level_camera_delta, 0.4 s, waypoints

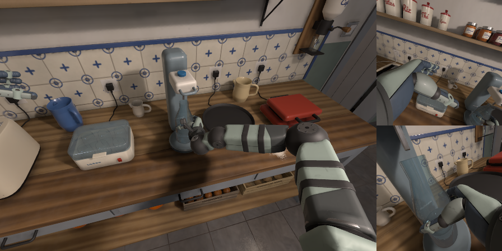R -12 499 543, -66 43 61, 68 0 73, 78, tips 13 -10 103, 17 83 106, 3 78 105, -10 78 102. L -316 164 280, 58 44 69, 76 2 -65, 81, tips 13 10 103, 18 -89 104, 3 -89 105, -11 -90 102. Camera 629, 0 69 72, 100 0 0

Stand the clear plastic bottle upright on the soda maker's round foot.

R500502499500500500501t500499500i500501500m500501500r500500500 L500500500500500500500
